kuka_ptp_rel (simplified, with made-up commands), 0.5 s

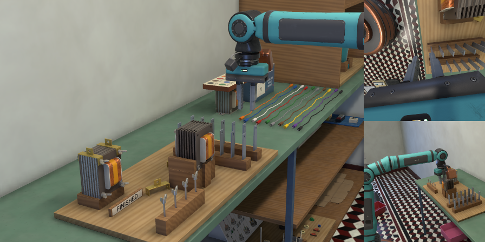R joints -2 4 88 0 89 77, 696 25 236, 0 1 -100, 96 26 0, 24. Base. Camera -61 1214 653, 61 -73 -31, -77 -64 -3

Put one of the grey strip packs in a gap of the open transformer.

PTP_REL {A1 1.91, A2 1.61, A3 5.81, A4 0.40, A5 -7.77, A6 1.23}
